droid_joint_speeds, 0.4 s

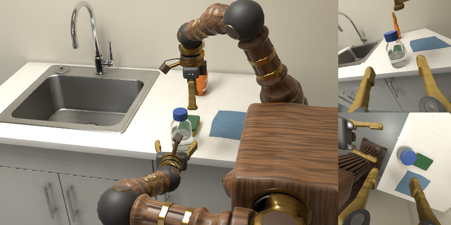R joints 164 -19 -40 122 30 -60 117, 329 -356 207, 0 0 -100, 17 -99 0, 76. L joints 94 -1 64 100 140 -25 -45, 367 -264 86, 14 -98 -18, -99 -14 0, 100. Torso joints 395. Camera 35 882 927, 25 -82 -52, -97 -25 -6

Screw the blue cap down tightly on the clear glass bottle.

done
